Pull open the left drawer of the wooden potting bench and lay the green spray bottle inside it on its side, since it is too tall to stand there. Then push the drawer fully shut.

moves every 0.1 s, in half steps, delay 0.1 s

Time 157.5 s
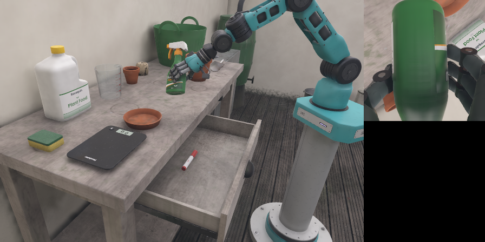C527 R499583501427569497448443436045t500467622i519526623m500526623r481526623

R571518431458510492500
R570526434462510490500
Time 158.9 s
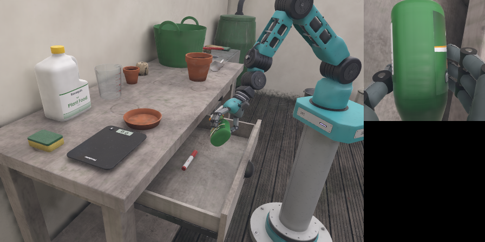C527 R539617461445569452420441506045t500466621i519526623m500526623r481525623

hold
hold
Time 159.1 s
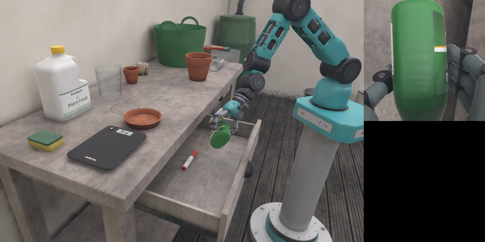C527 R539619461446569451419442507045t500466621i519526623m500526623r481525623

hold
hold
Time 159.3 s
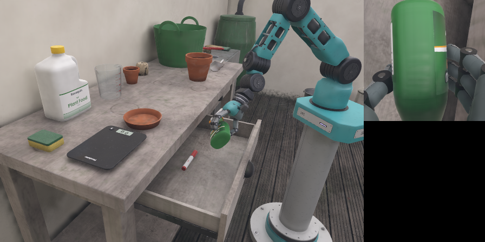C527 R539619461446569451419441507045t500466621i519526623m500526623r481525623

R499506503
R498520504
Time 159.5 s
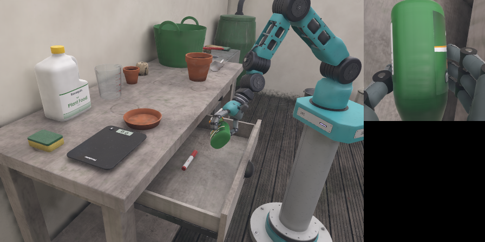C527 R539619461446569451419441507045t500466621i519526623m500526623r481525623

R495538503
R493554504
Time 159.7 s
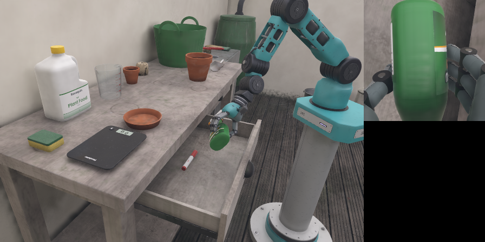C527 R538622462446569451419441507045t500466621i519526623m500526623r481525623

R491568505
R491576505
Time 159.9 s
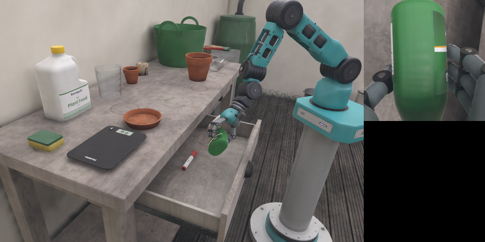C527 R537629462446569451419441507045t500466621i519526623m500526623r481525623

R493570504
R495558503
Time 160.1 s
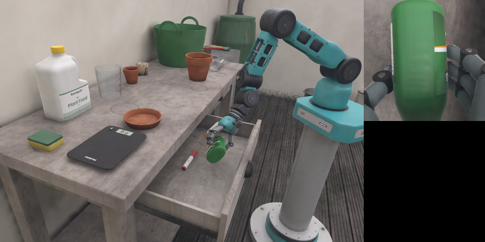C527 R536638462446569451419442507045t500466621i519526623m500526623r481525623

R498542504
R499528503
